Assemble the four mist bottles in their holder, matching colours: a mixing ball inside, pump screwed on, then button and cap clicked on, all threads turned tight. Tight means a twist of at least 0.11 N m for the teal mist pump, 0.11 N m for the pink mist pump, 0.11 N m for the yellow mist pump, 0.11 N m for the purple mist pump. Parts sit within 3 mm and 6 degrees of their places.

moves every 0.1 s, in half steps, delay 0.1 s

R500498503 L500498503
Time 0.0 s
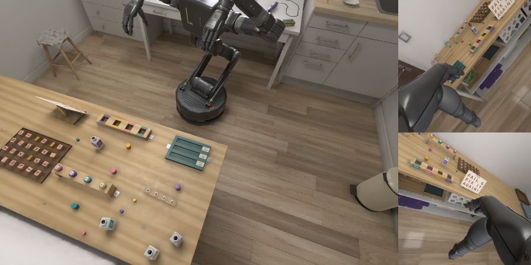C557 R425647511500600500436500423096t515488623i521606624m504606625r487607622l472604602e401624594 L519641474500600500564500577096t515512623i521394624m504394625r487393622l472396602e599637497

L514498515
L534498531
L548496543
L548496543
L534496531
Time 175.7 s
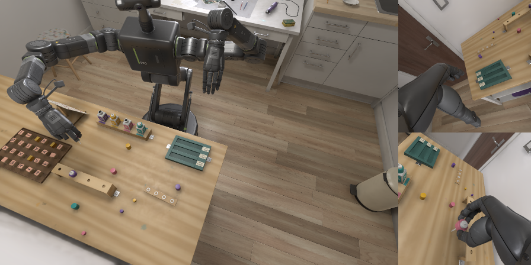C557 R379676363499600500583500444018t514529624i525562626m506562625r490541557l479540552e331641446 L514641406500600500518500598096t515512623i521394624m504394625r487393622l472396602e572642459

R587496591501404499500
R586496590501406499500e532510470
R587496588501406499500t504521494r500501499l500501499e541504468
R587498588501406499500e550504462
R584504588503408500500e555510460
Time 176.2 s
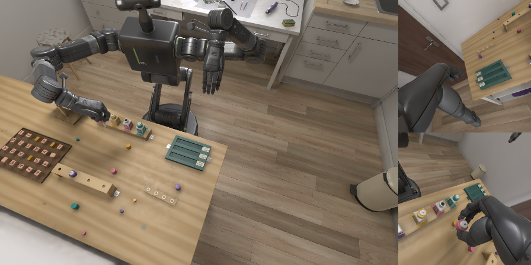C557 R398675382500600499599500514018t514529624i525561626m506562625r490542556l478541551e337644440 L514640406500600500518500598096t515512623i521394624m504394625r487393622l472396602e572642459

R576512579503416500500e557512461
R557524559503438500500e543510473
R533530535501462499500t504521493i496486495e526514484
R512522519
R502510509500496500500
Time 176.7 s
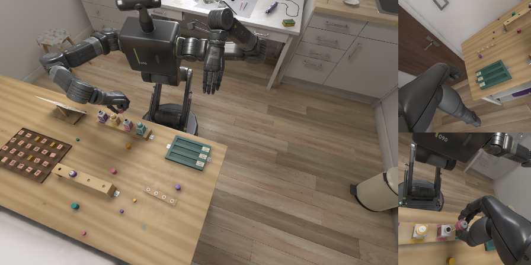C557 R415680399500600500572500570018t514529625i524562626m506562625r490543556l478542550e348646433 L515640406500600500518500598096t515512623i521394624m504394625r487393622l472396602e572642459

R499500501500500500500
R499498501
hold
hold
R499500501503500503500
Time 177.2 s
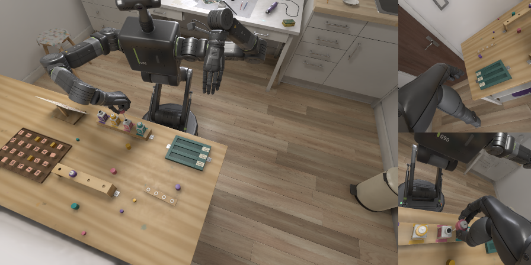C557 R416681399500600500571500570019t514529625i524562626m506562625r490543556l478542550e348647432 L515640406500600500518500598096t515512623i521394624m504394625r487393622l472396602e572642459

R500504500507500505500
R501506499508500506500
R501510499508500506500
R501524501507500505500
R500542503
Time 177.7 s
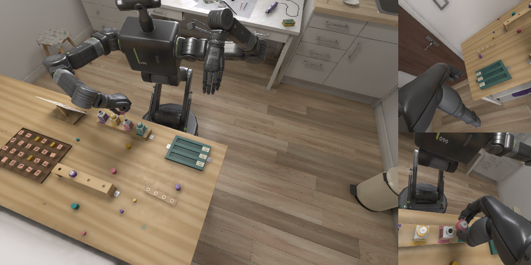C557 R416682399496600506571499570019t514529625i524562626m506562625r490543556l478542550e351647431 L515640406500600500518500598096t515512623i521394624m504394625r487393622l472396602e572642459

R497550503
R497548503
R499540501e496516501
R499534501
R499518501
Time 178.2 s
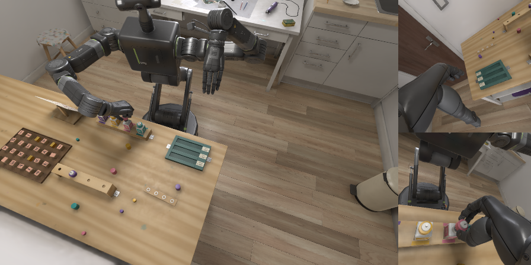C557 R416694399495600507571498570019t514529625i524562626m506562625r490543556l478542550e351653430 L514640406500600500518500598096t515512623i521394624m504394625r487393622l472396602e572642459

hold
hold
Rm500493498
hold
hold
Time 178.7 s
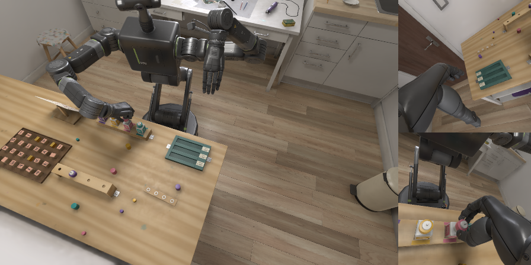C557 R416696399495600507571498570019t514529625i524562626m506562625r490543556l478542550e350654430 L514640406500600500518500598096t515512623i521394624m504394625r487393622l472396602e572642459

R499500501
R497504503
R497510503
R497512503
R499512501
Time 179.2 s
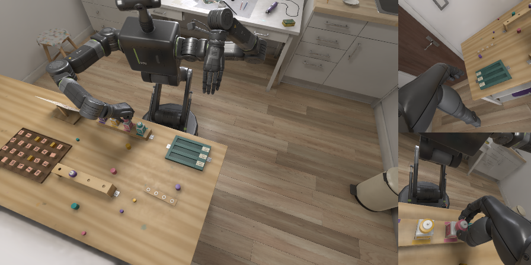C557 R416697399495600507571498570019t514529625i524562626m506562626r490543556l478542550e350655430 L514640406500600500518500598096t515512623i521394624m504394625r487393622l472396602e572642459

R499510501
R499506501
hold
hold
R499502501500530500500
R499502501500560500500e448498529
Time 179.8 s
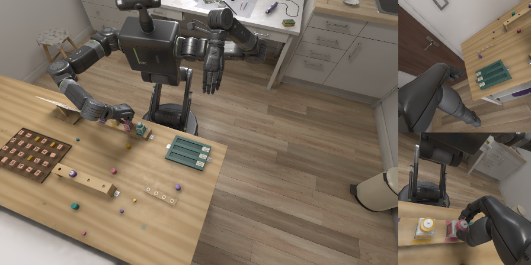C557 R416699399495600507571498570019t514529625i524562626m506562625r490543556l478542550e350656430 L514640406500600500518500598096t515512623i521394624m504394625r487393622l472396602e572642459

R496502501500588500500
R496502501500604500500e416486556
R496502501499612499500
R497502503499612499500
R499502501499602499500e451446553
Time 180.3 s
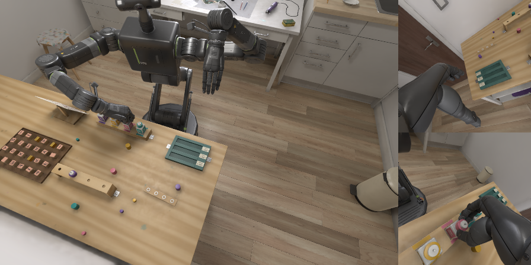C557 R416699399501600508600499506018t514529624i524562626m506562625r490543556l478542550e334654441 L514641406500600500518500598096t515512623i521394624m504394625r487393622l472396602e572642459

R499502501499590499500
R499502501499582499500e486430532
R499502501500578497500
R500502503501576499500e512436510
R498502504500576500500
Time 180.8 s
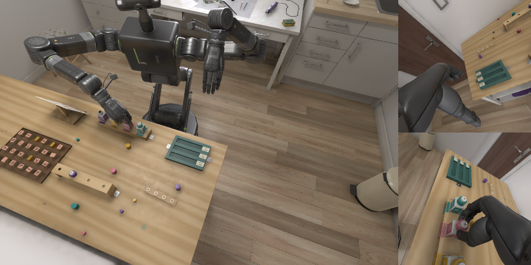C557 R416699399507600505575498434019t514529624i524562626m506562625r490543556l478542550e327639451 L514640406500600500518500598096t515512623i521394624m504394625r487393622l472396602e572642459

R500502503500578500500
R499502501500584500500
R499502501500594500500
R499502501500604500500e576472449
R501502501499610499500t505521493i498485494
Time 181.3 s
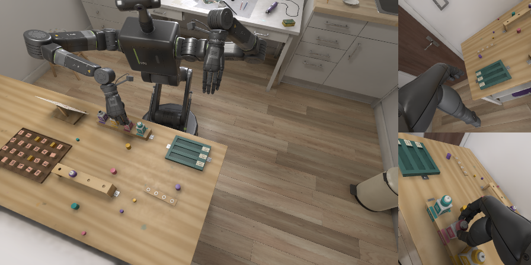C557 R415699399508600500516499401019t514529624i524561626m506562625r490543556l478542550e334631447 L514640406500600500518500598096t515512623i521394624m504394625r487393622l472396602e572642459

R501502501499612501500e608476441
R501502501499614501500
R500500503499616501500e608496452
R499502501500616500500
R499502501500614500500t507521494e593502471
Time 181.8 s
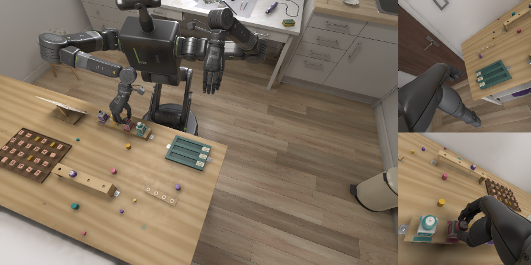C557 R416699399505600492428498431018t513528624i525560625m506562625r490543556l478542550e358627434 L515640406500600500518500598096t515512623i521394624m504394625r487393622l472396602e572642459

R500502503500610500500e591486484
R500500503500600500500e584472496
R501500501500574500500e561478501
R500500500500540500500
hold
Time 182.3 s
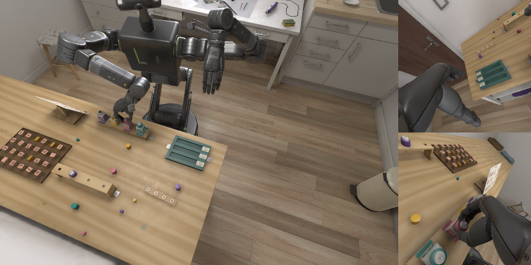C557 R416699399498600491400498503018t514528624i525560625m506562625r490543556l478542550e377623431 L515640406500600500518500598096t515512623i521394624m504394625r487393622l472396602e572642459

hold
hold
R500500500500496500500t504516495i497489496m500496498
R500500500500492500500t501506499i499496499m500499500
R499500501499484499500t500499500i500501500m500501500
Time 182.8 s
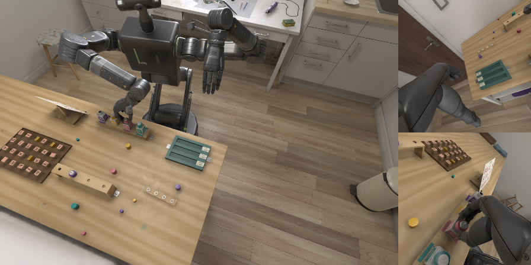C557 R416699399497600492401498514018t515528625i525561625m506562625r490543556l478542550e378623431 L514640406500600500518500598096t515512623i521394624m504394625r487393622l472396602e572642459

R499500501494474497500t500499500m500501500
R499500501493450498500t500498500i500502500m500502500
R499500501493426498500t500498500i500502500m500503500e465476518
R497498503493404501500t500495500i500507500m500507500r500499502l500499501
R496496501491392502500i500507500m500507500r500497503l501497503
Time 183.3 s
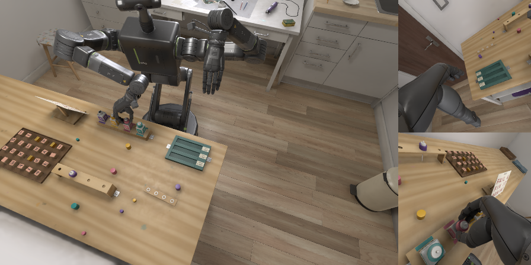C557 R416700399500599488401499487024t515525625i525563626m506564625r490543556l478542550e373620433 L514640406500600500518500598096t515512623i521394624m504394625r487393622l472396602e572642459

R497496503490388504500t500499500i499505500m500504500r500498506l500499504e417486534
R497498503491388505500l501498504
R499498501493388507500r500500503l501499505e401500546
R499498501495386507500t500501500r500500502
R497496500495386507500r500500502l500501503e401516558
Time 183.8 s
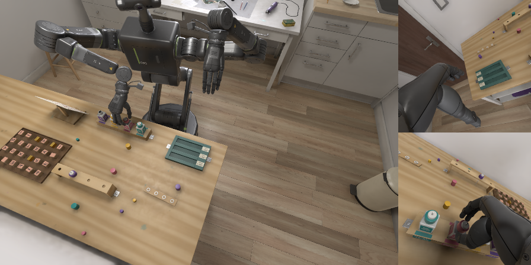C557 R416700399510599488460492408033t515522625i524570626m506571625r490540562l479539556e352618442 L514640406500600500518500598096t515512623i521394624m504394625r487393622l472396602e572642459

R497498500495390507500r500500502l500500502
R497498500495402507500r500500502e449502545
R497498500497418506500r500500502
R499498499498428504500e523446522
R499496499497440503500e543438514
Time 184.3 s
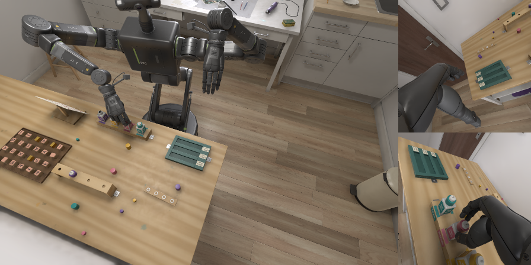C557 R416700399511599495546490412033t515523625i524570626m506570625r490540565l479539559e335619454 L514640406500600500518500598096t515512623i521394624m504394625r487393622l472396602e572642459

R499494496494456503500e521472505
R500496497496466501500
R499498501499468501500
R496498501500466503500
R497498500498466504500e452590487
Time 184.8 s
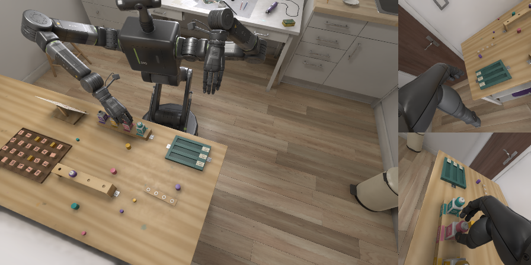C557 R416699399510599497577490437033t515523625i524570626m506570625r490540566l479539559e335618454 L515640406500600500518500598096t515512623i521394624m504394625r487393622l472396602e572642459

R500498503498462504500
R500500503498444504500e477606475
R500498503497422506500e490626463
R497500500497404506500
R499500501495392507500
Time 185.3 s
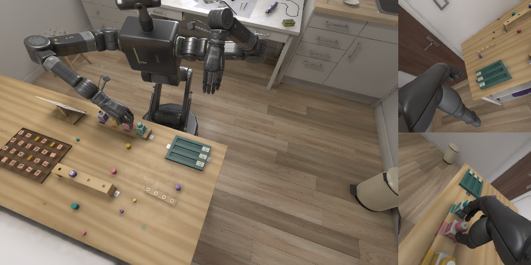C557 R416699399507600500597494475033t515523625i524570626m506570625r490540566l479539559e327643449 L515640406500600500518500598096t515512623i521394624m504394625r487393622l472396602e572642459

R501496501495392507500
R501498504497400508500e574512442
R501496504495424507500
R500496503498462504500
hold
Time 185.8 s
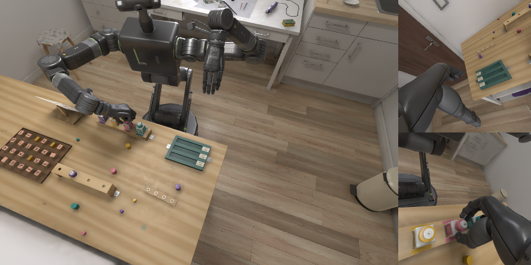C557 R416699399501600500584499555033t515523625i524570626m506570625r490540566l479539559e342653435 L515640406500600500518500598096t515512623i521394624m504394625r487393622l472396602e572642459

hold
hold
R499498501499492501500t500504500i500496500m500497500
R497498503497486500500t500506500i500494500m500495500
R497498503499488499500t500506500i500494500m500495500
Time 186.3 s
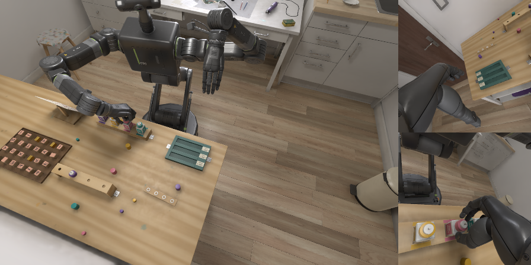C557 R416699399500600500580500560031t515524625i524569626m506570625r490540566l479539559e343653434 L514640406500600500518500598096t515512623i521394624m504394625r487393622l472396602e572642459

Rt500506500i500494500m500495500
R497500503t500500499i500499500m500495500
Rm500495500
R497500503500506500500t501507498i499495498m500499499
R497498503500518500500t501515497i499492498m500498498r500501498l500501498
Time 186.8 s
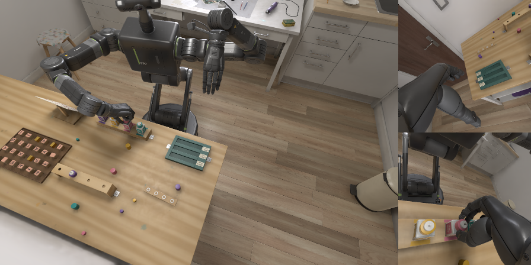C557 R416699399501600500577500564023t515526624i524565626m506563626r490540566l479539559e344653434 L514640406500600500518500598096t515512623i521394624m504394625r487393622l472396602e572642459

R499498501499544501500t501518496i499491498m500497498r500500497l501500497e468490521
R499498501499572501500t502516496m500495498r500500497l501500497
R497498503500596500500i498490497m500494498r500500497l501501497e439470551
R497500503500610497500t504517495i498489496m500493497r500500497l501500498
R499498501499604499500t505519494i498488496m500492497r500500497l500500498e456440552
